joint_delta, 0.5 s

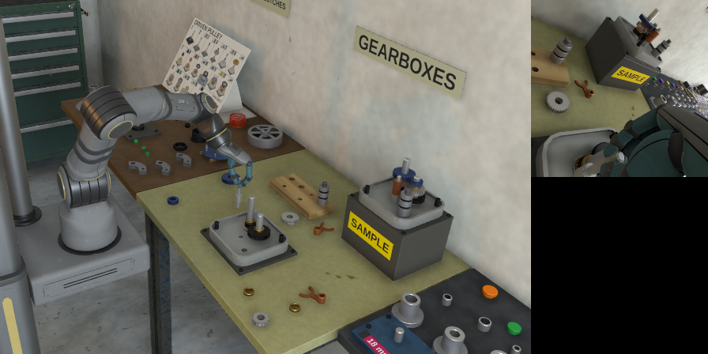R joints 93 33 105 126 -75 68 99, 429 -82 153, 0 0 -100, 60 -80 0, 2, tips 13 32 104, 20 48 105, 5 45 105. Torso joints 538. Base. Camera -259 -1198 947, 49 71 -51, 84 -54 6

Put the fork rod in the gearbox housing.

R601528479543449474515498t500505498i500497499m500498499 B500500500
